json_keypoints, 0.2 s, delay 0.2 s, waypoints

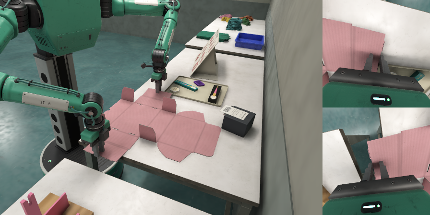R 593 -307 819, 0 2 -100, -20 98 2, 21. L 477 256 825, -1 5 -100, -21 98 5, 21. Base. Camera 1131 -714 1422, -46 72 -52, 82 57 5
{"right": {"points": [593.2, -309.0, 939.0, 597.5, -327.0, 818.7, 589.5, -287.2, 819.3]}, "left": {"points": [478.1, 249.9, 944.8, 472.3, 276.1, 826.1, 480.8, 236.5, 823.9]}, "base": [0.0, 0.0, 0.000]}

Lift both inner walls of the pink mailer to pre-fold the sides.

{"right": {"points": [591.8, -299.5, 964.0, 595.9, -315.6, 843.5, 588.0, -276.4, 844.6]}, "left": {"points": [474.0, 257.6, 959.7, 471.1, 268.8, 838.6, 479.5, 229.8, 841.4]}, "base": [0.0, 0.8, 0.000]}
